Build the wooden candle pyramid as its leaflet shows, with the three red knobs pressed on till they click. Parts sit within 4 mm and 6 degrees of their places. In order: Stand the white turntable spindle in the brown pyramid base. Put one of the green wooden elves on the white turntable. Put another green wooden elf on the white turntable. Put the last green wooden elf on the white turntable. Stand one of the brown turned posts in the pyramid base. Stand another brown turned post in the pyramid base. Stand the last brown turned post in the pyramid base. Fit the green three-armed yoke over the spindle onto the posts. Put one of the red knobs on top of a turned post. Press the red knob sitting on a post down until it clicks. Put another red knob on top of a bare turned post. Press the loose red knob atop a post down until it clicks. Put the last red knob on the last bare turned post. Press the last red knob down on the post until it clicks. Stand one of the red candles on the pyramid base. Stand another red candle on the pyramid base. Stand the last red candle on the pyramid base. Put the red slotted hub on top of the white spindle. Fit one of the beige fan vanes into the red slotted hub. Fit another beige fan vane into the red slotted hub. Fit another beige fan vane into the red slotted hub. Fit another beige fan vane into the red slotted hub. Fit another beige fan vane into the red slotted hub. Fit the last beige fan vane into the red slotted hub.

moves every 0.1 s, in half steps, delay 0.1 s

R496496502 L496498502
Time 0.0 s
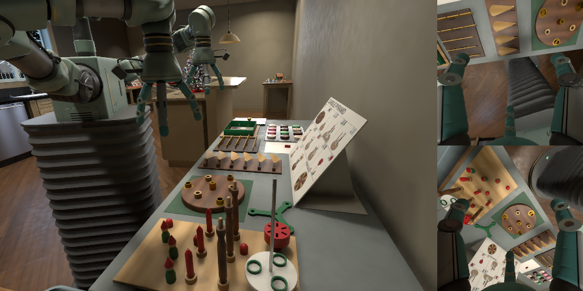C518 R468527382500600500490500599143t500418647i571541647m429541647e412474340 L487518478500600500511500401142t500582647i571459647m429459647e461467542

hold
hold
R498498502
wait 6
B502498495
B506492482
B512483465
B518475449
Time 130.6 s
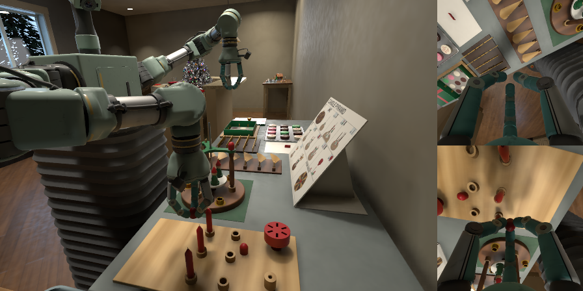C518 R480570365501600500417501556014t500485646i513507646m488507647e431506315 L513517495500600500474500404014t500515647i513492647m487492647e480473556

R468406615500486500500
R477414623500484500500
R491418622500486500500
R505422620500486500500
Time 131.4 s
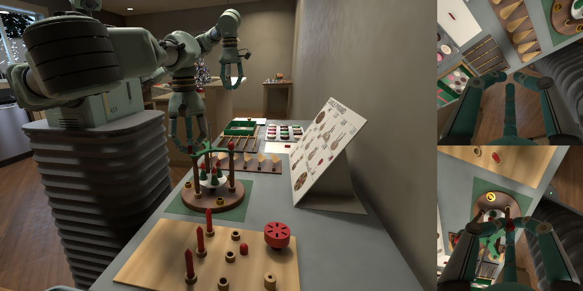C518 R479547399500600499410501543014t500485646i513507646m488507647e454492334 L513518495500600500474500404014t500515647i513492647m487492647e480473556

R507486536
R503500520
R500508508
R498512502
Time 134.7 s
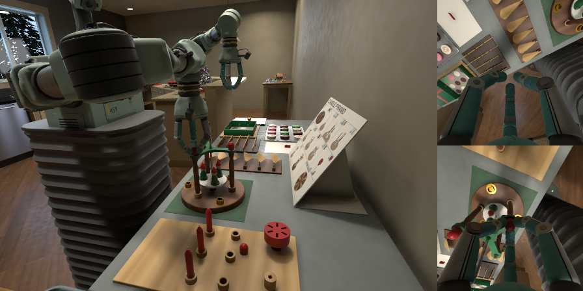C518 R480552403500600500410500543014t500485646i513507646m488507646e457496337 L513518495500600500474500404014t500515647i513492647m487492647e480473556

R498498500t500503498i496498498m504498498
R498496500t500499500i501500500m499500500
R498494500t500498500i502501500m498501500
R498490498t500497500i503502500m497501500
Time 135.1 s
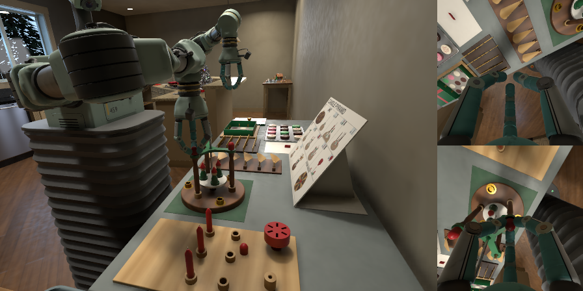C518 R480552403500600500410500543017t500484646i515507647m487508646e457496337 L513518495500600500474500403014t500515647i513492647m487492647e480473556

R498484498t500496500i503502500m497502500
R496472498t500496500i503503500m496503500
R496466500m496502500
R496470500
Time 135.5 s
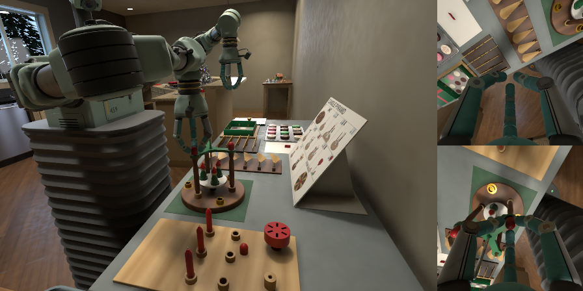C518 R480550403500600500409500542025t500479646i518510647m483510646e457494337 L513518495500600500474500403014t500515647i513492647m487492647e480473556

Rm498501500
hold
hold
hold
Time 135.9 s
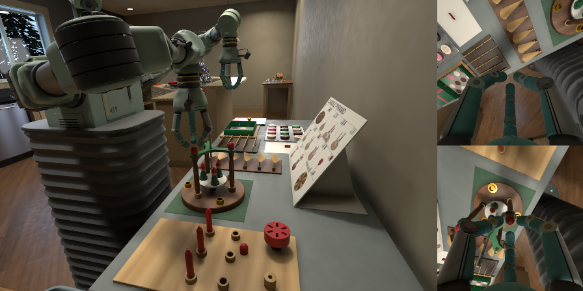C518 R480547403500600500410500543028t500478646i519511647m481511646e457492338 L513518495500600500474500404014t500515647i513492647m487492647e480473556

Rt500503500i496498500m503498500
R498500498t500504500i496497500m504498500
Rt500504500i496497500
R498502498t500504500i495497500m504498500
Rt500504500i495497500m504498500
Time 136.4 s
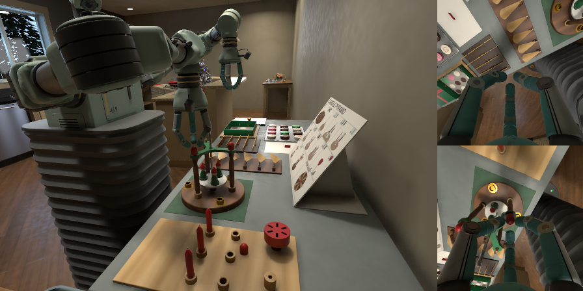C518 R480547403500600500409500543020t500482646i515508647m484509646e457493338 L513518495500600500474500404014t500515647i513492647m487492647e480473556

R496502498t500504500i495498500m504498500
Rt500504500i495497499m504498500
R496502500t500504500i495497499m504498500
R498506500t500504500i495497500m504498500
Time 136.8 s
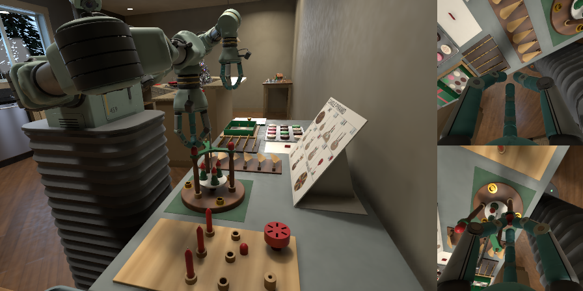C518 R480548403500600500409500543009t500487646i509505647m488507647e457493337 L513518495500600500474500404014t500515647i513492647m487492647e480473556

R498510500t500504500m504497500
R498514498t500504500i496498500m504497500
R498516498t500504500m502499500
R496520498t500505500i499500500m500500499
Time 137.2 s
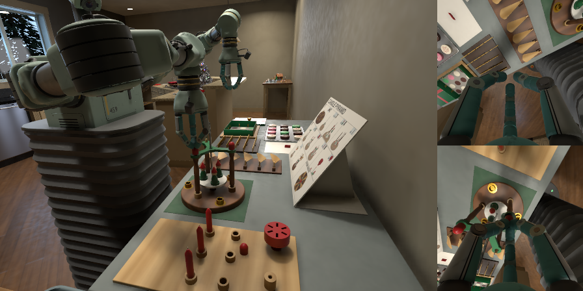C518 R480548404501600500409501542002t500490647i506503647m491505647e457494337 L513517495500600500474500404014t500515647i513492647m487492647e480473556

R496526498500500500500t500506497i492496496m509495495
R496528496
R498532496
R498534496i493495496
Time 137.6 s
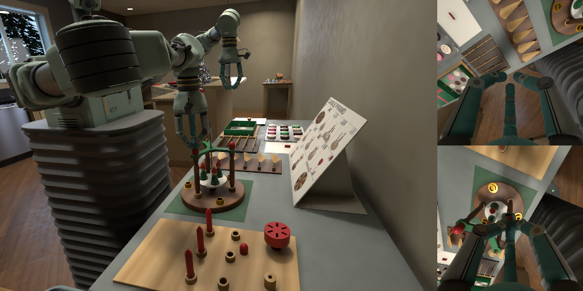C518 R480549404502600500409502542002t500491647i505503646m491505647e457494337 L513517495500600500474499403014t500515647i513492647m487492647e480473556

hold
hold
hold
R496512496t500504497i494497497m508497496
R498492492t500498499i502501499m501501498
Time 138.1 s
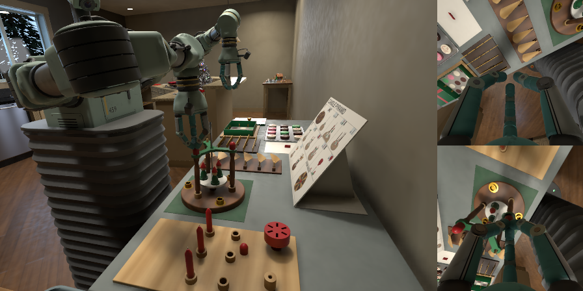C518 R480549404502600500409502542002t500491646i506503646m491504647e457494337 L513518495500600500474500404014t500515647i513492647m487492647e481473556

R505476480500502502500t500490500i510506501m493505500
R515466463500508502500t500488501i513508501m490506500
R526482441500520500500t500489501i512507501m490506501
R533514423500534500500
